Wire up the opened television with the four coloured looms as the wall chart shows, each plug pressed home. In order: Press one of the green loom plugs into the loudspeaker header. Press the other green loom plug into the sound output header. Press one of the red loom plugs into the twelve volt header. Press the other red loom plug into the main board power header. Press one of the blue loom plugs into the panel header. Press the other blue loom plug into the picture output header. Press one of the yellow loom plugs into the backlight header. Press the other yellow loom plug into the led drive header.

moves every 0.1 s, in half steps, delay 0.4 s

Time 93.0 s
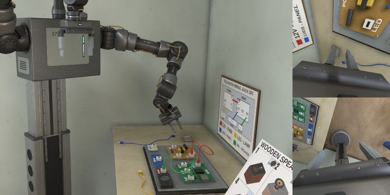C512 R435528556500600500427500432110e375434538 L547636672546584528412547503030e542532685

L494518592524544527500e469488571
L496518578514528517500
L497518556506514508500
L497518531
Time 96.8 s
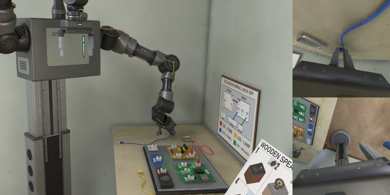C512 R435528556500600500427500432110e375434538 L545654714547571552426499568015e533549700

L482434429497504531500e521440478
L478458416496506539500e522444472
L472480407493508546500e519456467
L466494399490510548500e515470462
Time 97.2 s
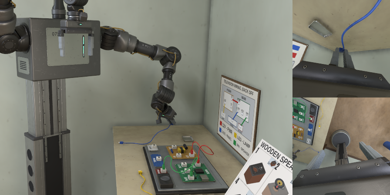C512 R434528557500600500427500432110e375434538 L544636710545573551427498568015e535539704

L461502393488510550500
L458504391486510546500
L454504388483512546500
L454502388482512544500
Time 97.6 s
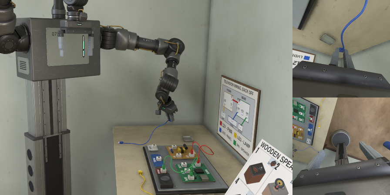C512 R434528556500600500427500432110e375434538 L539629691524586546434480572015e539528699

L452500387479512544500
L452498387478512542500
L455494387477512543500
L461492393474512543500e502504454
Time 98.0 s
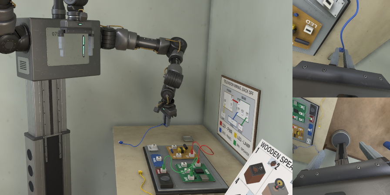C512 R434528556500600500427500432110e375434538 L530629669497593536450468580015e542526690

L465490395471512542500
L473486402469510539500
L482484412469510536500
L491486421468510537500e499500460
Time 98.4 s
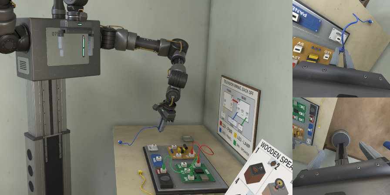C512 R434528556500600500427500432110e375434538 L520628645471593522467468589015e543528679

L499492430468508535500e500474444
L512508430471506528500e496472425
L523528432476504522500e487504419
L522552451485502513500e480538433
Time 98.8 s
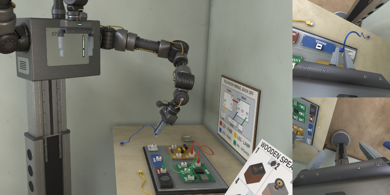C512 R434528556500600500427500432110e375434538 L515625625446584506483482597015e543529671

L514568475e480554453
L507566493e481550469
L503552500
L501534502
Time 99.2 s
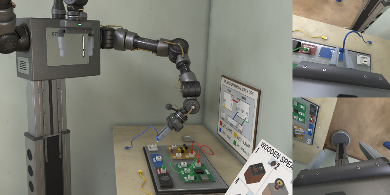C512 R434528556500600500427500432110e375434538 L518627612431573494489497599015e541527655

L498522501
L499510498
hold
hold
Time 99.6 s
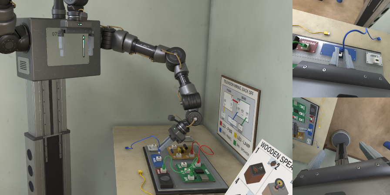C512 R435528556500600500427500432110e375434538 L520641608430571492489500599015e537537647

hold
hold
hold
L500504500
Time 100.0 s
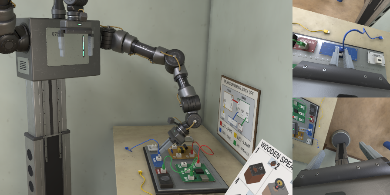C512 R434528556500600500427500432110e375434538 L520643608430571492489500599015e536540647

L500510497
L499514498
L500514500499500498500
L500512500
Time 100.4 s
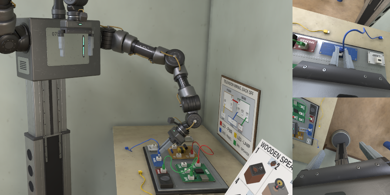C512 R434528556500600500427500432110e375434538 L520643608430571492489500599015e536540647

L500508500
L500508500
hold
L500508500
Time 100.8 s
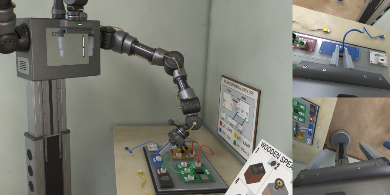C512 R434528556500600500427500432110e375434538 L520646608430571492489500599015e535542646

hold
L500506500
hold
hold
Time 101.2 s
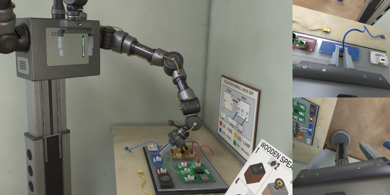C512 R434528556500600500427500432110e375434538 L520646608430571492489500599015e535543645

L500510500
L500516500
L500518500
L500520500
L500514500
hold
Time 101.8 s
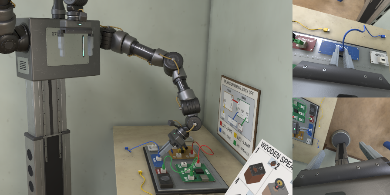C512 R434528556500600500427500432110e375434538 L520646608430571492489500599015e535543645

hold
L500508500
L500502500
L500500500
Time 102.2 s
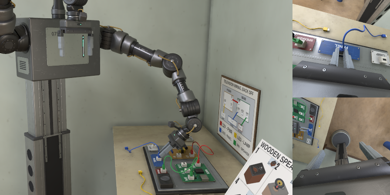C512 R434528557500600500427500432110e375434538 L520648608429570492489500599015e534545644

L500496500
hold
hold
L500496500500500500515
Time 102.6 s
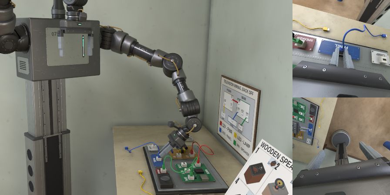C512 R434528556500600500427500432110e375434538 L520648608430571492489500599015e534544645

hold
hold
hold
L500498500
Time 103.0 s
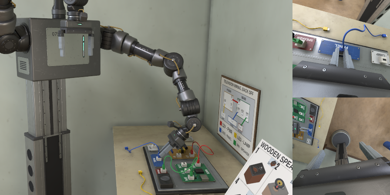C512 R435528556500600500427500432110e375434538 L520648608431572492489500599015e535544645

L508484501
L518468505503500500500
L516456513512494499500
L507452524526486499500
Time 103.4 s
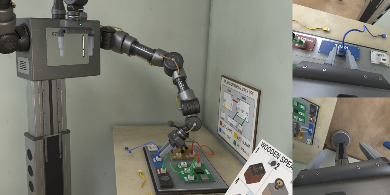C512 R434528556500600500427500432110e375434538 L520647608431572492489500599030e535543645

L494460533543478495500
L481474535555472491500
L471484539561468489500
L465490541560466488500e501496509
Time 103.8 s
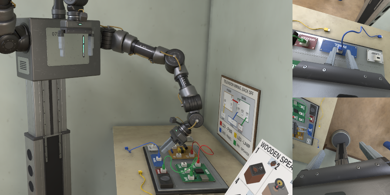C512 R435528556500600500427500432110e375434538 L523641609431572493487497599030e537538646

L459494546557466484500e504510519
L455496551557466480500e503514522
L453498555556466478500
L449502556554466477500
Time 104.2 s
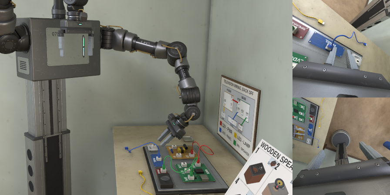C512 R434528556500600500427500432110e375434538 L519635617435576507467463587030e539530647

L444506556554464472500
L443506555553464468500
L443508555550464467500
L445510553549466466500
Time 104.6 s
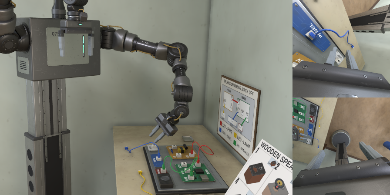C512 R435528556500600500427500432110e375434538 L510634627442578524441440553030e540532652

L445514553548466464500e487528478
L447514549546466461500e485528471
L449514546543466457500e481534469
L452516543541466454500
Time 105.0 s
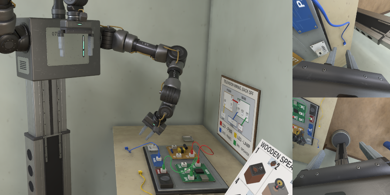C512 R434528556500600500427500432110e375434538 L498635639451578540418443511030e539537654

L455520541533472460500
L459522539525480470500
L469522529515490482500
L481522518505496494500
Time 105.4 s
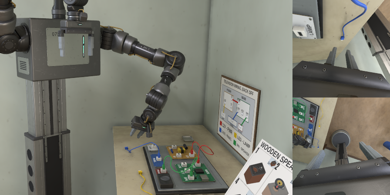C512 R434528556500600500427500432110e375434538 L488638649460575553408467477030e536543648

L491514509
L497504502
hold
hold
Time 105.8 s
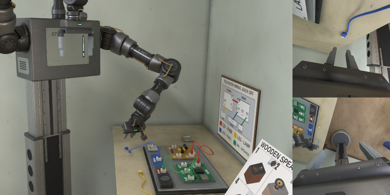C512 R434528556500600500427500432110e375434538 L478643658469571563410500456030e531552645

L500514500500496500500
L500530500498492501500
L500540500498494501500
L500544500500496500500
L500542500
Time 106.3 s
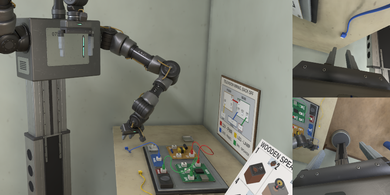C512 R434528556500600500427500432110e375434538 L477645659468571563410500455030e530554645

L500532500
L500522500
L500514500
L500508500
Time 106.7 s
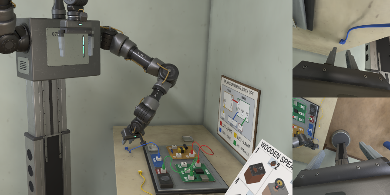C512 R435528556500600500427500432110e375434538 L477653659465571562413499452030e528558646

hold
hold
L500500500500500500470
hold
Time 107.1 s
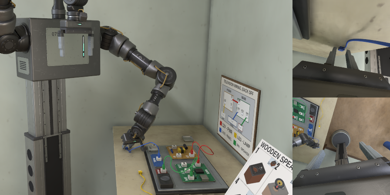C512 R434528556500600500427500432110e375434538 L477658659465570562413500451030e526562645

hold
hold
hold
hold
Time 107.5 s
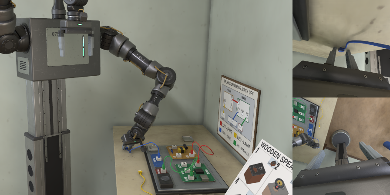C512 R434528556500600500427500432110e375434538 L477659659465571562413500451028e526562645

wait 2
L500488500
L500472500499500498500
L502454496501492494500
L504442492504480488500
L506440488508460477500
